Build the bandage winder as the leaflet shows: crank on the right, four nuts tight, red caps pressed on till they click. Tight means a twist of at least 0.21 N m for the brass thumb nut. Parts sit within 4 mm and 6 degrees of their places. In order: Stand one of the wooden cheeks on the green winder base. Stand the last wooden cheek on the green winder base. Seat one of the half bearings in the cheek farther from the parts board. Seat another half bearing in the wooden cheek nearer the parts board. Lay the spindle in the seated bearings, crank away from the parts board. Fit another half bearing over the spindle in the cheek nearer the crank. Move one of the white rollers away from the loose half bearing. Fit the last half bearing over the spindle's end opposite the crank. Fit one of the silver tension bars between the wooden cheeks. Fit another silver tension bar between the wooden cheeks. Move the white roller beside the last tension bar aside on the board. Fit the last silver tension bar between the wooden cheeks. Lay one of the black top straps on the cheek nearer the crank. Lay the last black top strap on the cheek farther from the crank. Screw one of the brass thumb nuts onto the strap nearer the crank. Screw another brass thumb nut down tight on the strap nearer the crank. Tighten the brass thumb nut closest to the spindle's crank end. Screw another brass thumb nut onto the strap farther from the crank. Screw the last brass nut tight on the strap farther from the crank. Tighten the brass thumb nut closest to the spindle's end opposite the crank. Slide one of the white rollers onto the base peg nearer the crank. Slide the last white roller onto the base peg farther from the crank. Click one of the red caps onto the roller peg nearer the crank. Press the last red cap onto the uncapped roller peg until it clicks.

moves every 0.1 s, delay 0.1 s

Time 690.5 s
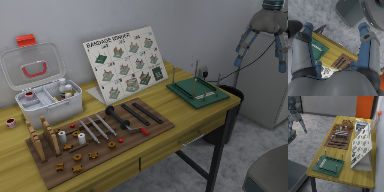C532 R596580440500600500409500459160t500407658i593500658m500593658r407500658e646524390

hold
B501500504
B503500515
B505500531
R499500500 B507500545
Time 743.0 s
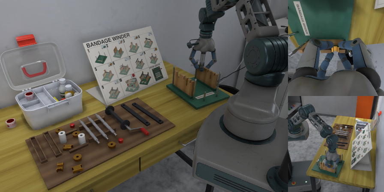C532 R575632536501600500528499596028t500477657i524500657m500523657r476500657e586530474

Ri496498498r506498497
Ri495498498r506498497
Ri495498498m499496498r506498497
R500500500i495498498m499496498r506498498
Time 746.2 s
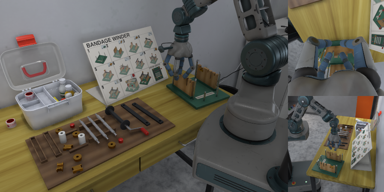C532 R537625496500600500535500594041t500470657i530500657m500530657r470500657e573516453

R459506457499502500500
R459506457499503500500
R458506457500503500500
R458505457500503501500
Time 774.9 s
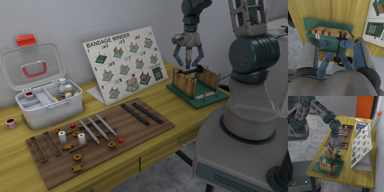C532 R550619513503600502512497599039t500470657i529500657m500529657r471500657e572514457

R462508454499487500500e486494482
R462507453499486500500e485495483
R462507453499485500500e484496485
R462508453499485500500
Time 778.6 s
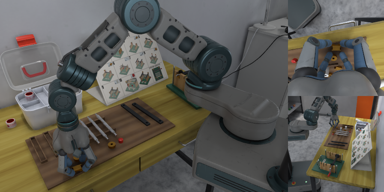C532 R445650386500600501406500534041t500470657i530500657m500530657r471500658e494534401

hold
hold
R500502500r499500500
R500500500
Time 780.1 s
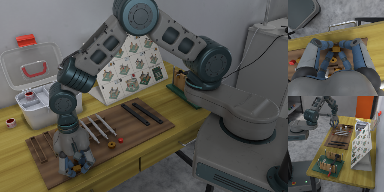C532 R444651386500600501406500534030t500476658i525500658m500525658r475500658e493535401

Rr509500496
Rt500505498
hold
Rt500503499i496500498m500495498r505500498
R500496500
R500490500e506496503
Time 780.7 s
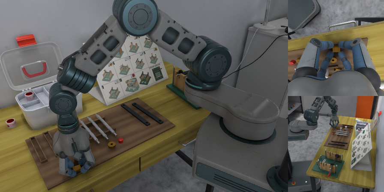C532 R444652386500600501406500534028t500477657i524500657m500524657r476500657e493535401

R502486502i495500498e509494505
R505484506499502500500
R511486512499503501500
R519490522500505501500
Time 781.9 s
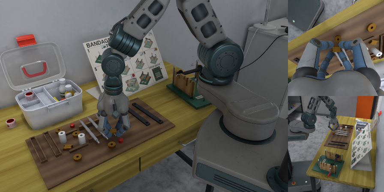C532 R474638419494600500420495560028t500477657i524500657m500524657r476500657e523517423

R541491546499515501500t500503499
R540491545499515502500
R540491546499515502500
R540491546499515502500e543495517
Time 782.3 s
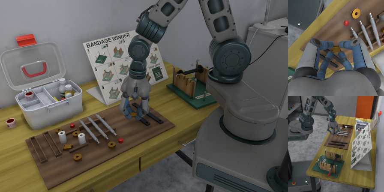C532 R491635439490600500435493575028t500477657i524500657m500524657r476500657e541512433

R540491546498516502500
R540491545498516503500
R539492545498516503500
R540492546498516502500
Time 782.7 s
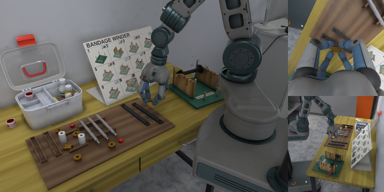C532 R509631458486599500454493589028t500477657i524500657m500524657r476500657e559510439

R540491546498515502500
R540491546497515503500
R540491546497515503500
R540491546498515502500
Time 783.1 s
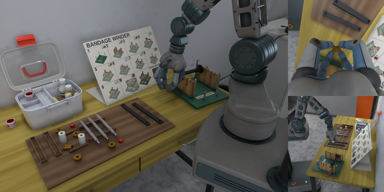C532 R526627478482598500476496597028t500477657i524500657m500524657r476500657e572509444

R540491545498514502500
R540492545497514502500e524507517
R540492546497514502500e523509519
R540491546497513503500
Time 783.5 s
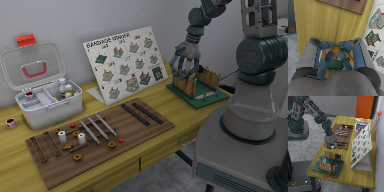C532 R543623497478598500497499600028t500477657i524500657m500524657r476500657e582511450

R539491546498512503500
R540491545498511502500
R540492544498510502500
R538492543498509502500
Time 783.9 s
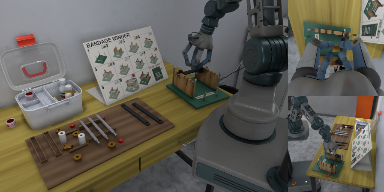C532 R561619517475597500516504599028t500477657i524500657m500524657r476500657e591516459

R533496539498507501500r505500498
R527501532499505501500t500504499i494500498m500494498r506500498
R517508521500504500500i493500497m500493497r507500497
R508512510t500503499i495500498m501494498r506500498
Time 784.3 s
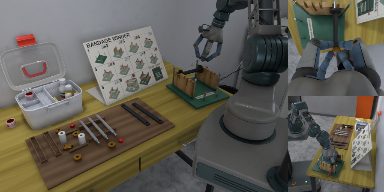C532 R575617533472596500526508596028t500477657i524500657m500524657r476500657e597524470

R502511503i494500498
Ri495500499
R500501500500500500500
R500500500i495500498
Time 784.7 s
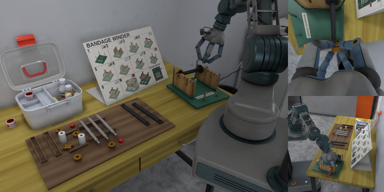C532 R578621536473596501528507596028t500477657i524500657m500524657r476500657e598526473

hold
hold
hold
hold
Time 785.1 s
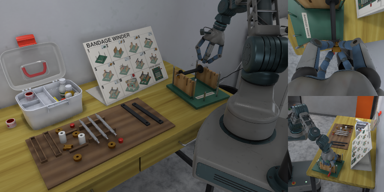C532 R578621536473596500528507596028t500477657i524500657m500524657r476500657e598526473

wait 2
R500506499500500501500
R500511498
R501511498
R500506499
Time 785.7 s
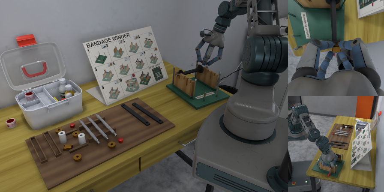C532 R578625536472596500528508596028t500477657i524500657m500524657r476500657e598527474

R499504499
R498503499
R497502498
R497502498
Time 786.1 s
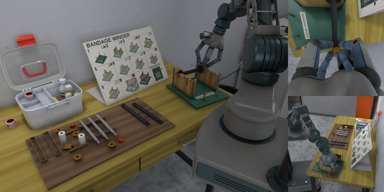C532 R577626535472596501528508596028t500477657i524500657m500524657r476500657e598528474

R497502498
R498501498
R500500498
R501500498
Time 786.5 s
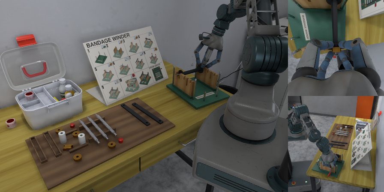C532 R576627534472596500528508596028t500477657i524500657m500524657r476500657e598527474

R500501499498500499500
R499501500495499497500
R499501501493498496500
R498502502493498496500
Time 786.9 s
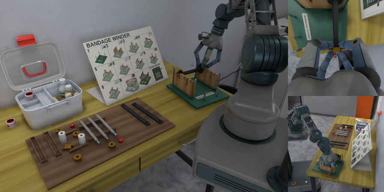C532 R576627534474597496527511596028t500477657i525500657m500524657r476500657e597528475

R499502502495499497500
R499501501497499498500
hold
hold
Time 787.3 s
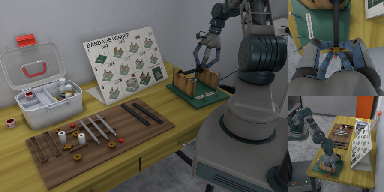C532 R576628535478597489526517595028t500477657i525500657m500524657r476500657e594532479

R498500500500500499500t500502499i496500498m501496498r504500498
R498500500501500498500t500501500i499500500m500499500r501500500
R498500499501500498500t500499500i501500500m500501500r499500500
R499500499501500498500t500497500i503500500m500503500r497500500
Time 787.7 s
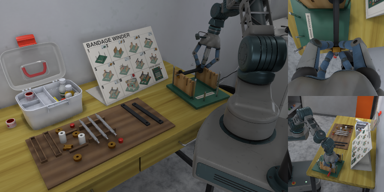C532 R576628535479597489526516595029t500477657i525500657m500524657r476500657e593531479

Rt500497500i503500500m500503500
Rr498500500
Rt500498500i501500500m500501500
Ri499500500
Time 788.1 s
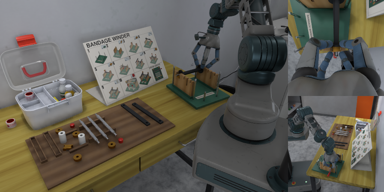C532 R576628534481598490526515595035t500473657i528500657m500527657r473500657e592531478

Ri499500500
Ri500500501r499500500
R500498500t500501500i499500500m500499500r501500500
R499490500t500501500i500500501m500500501r500500501
R499481499i500500499e502494493
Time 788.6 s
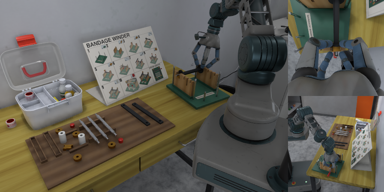C532 R576627534481598490526515595035t500473657i527500658m500527657r473500657e592531478

R497474497i501500500e501491490
R493474494500500499500t500499500e497488489
R481485487m500500499r500500499e491486487
R471497478500500499500
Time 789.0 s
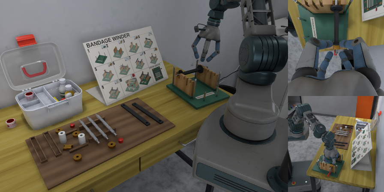C532 R573617533482598491526514595036t500473657i528500657m500528658r473500658e592527474

R462504470
R455505466501500499500
R451506463
R450506462501500498500
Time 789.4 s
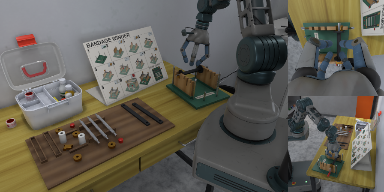C532 R556619520483598492527513596036t500472657i528500657m500527657r473500657e584520467

R451506463
R451506463501500498500e477493484
R451506463e477495485
R452506462501499498500e474496486
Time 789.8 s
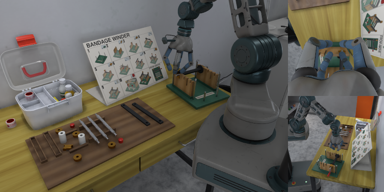C532 R535622504486599493527510596036t500472657i528500657m500527657r473500657e573515459

R451506462
R451506463501500498500
R452506463
R450506463501500498500
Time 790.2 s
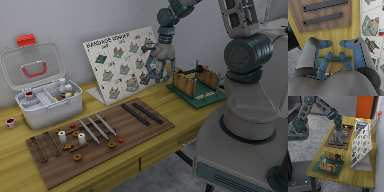C532 R514624488489599495527508596036t500472657i528500657m500527657r473500657e561513453

R451506463501500498500
R451506462501500498500
R451506462501500498500
R451506463
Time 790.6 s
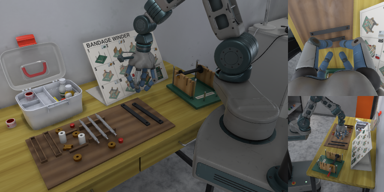C532 R492627472492600496528506596036t500472657i528500657m500527657r473500657e546514448

R451506463501500499500
R451506463501500498500
R451506462501500498500e462513483
R451507463501500499500
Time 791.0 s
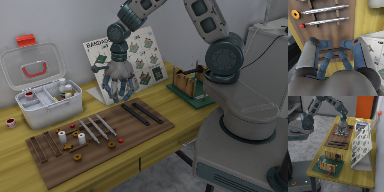C532 R471630456496600497528504596036t500472657i528500657m500527657r473500657e528517442

R452506463501500499500
R451506463501500499500
R451507463501500499500
R452506463501500499500
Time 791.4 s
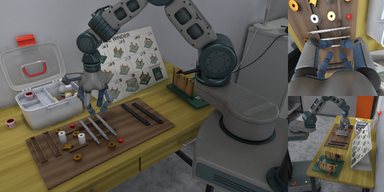C532 R450633440498600498528502596036t500472657i528500657m500527657r473500657e511524433

R453506464
R455506465501499500500
R462507471501500500500
R470508477501500500500
